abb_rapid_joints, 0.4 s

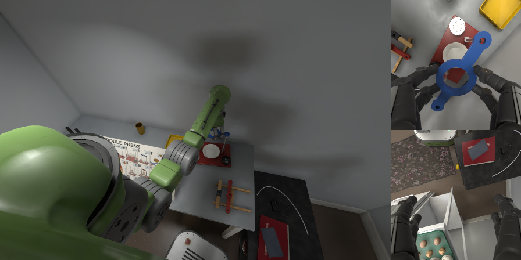R joints 71 -27 88 52 118 151 46, 206 -561 262, 0 0 -100, 100 1 0, 126, tips 18 -74 147, 18 74 147, -18 74 147, -18 -74 147. L joints -1 18 50 39 51 -136 -78, 606 190 234, 0 0 -100, 64 77 0, 55, tips 19 36 146, 18 -36 146, -18 -35 146, -18 36 146. Torso joints 836. Base. Head 28 50. Camera 102 35 878, 56 30 -77, 47 -88 0
T_ROB_R: MoveAbsJ [71.1,-26.8,88.3,52.4,117.7,150.6,46.0], vmax, fine, tool0;
T_ROB_R: g_MoveTo 126.1;
T_ROB_R: Set_thumb [18.4,-73.8,146.7];
T_ROB_R: Set_index [18.4,73.7,146.7];
T_ROB_R: Set_middle [-18.4,73.7,146.7];
T_ROB_R: Set_ring [-18.4,-73.7,146.7];
T_ROB_L: MoveAbsJ [-0.8,17.9,50.2,38.7,50.6,-135.7,-77.9], vmax, fine, tool0;
T_ROB_L: g_MoveTo 55.3;
T_ROB_L: Set_thumb [19.1,35.5,146.2];
T_ROB_L: Set_index [18.4,-35.7,146.0];
T_ROB_L: Set_middle [-18.4,-35.1,146.1];
T_ROB_L: Set_ring [-18.4,36.4,146.1];
Set_torso [836.0];
Set_base [0.0,0.0,0.0];
Set_head [27.9,50.2];

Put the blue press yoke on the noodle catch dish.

T_ROB_R: Set_middle [-18.4,73.6,146.7];
T_ROB_R: Set_ring [-18.4,-73.6,146.7];
T_ROB_L: MoveAbsJ [-0.7,17.6,48.7,39.5,49.6,-133.6,-79.3], vmax, fine, tool0;
T_ROB_L: g_MoveTo 40.5;
T_ROB_L: Set_thumb [18.7,7.9,138.4];
T_ROB_L: Set_index [18.4,4.3,132.2];
T_ROB_L: Set_middle [-18.4,3.8,132.3];
T_ROB_L: Set_ring [-18.4,-2.4,133.2];
Set_base [-0.1,0.1,0.0];
Set_head [27.8,50.1];
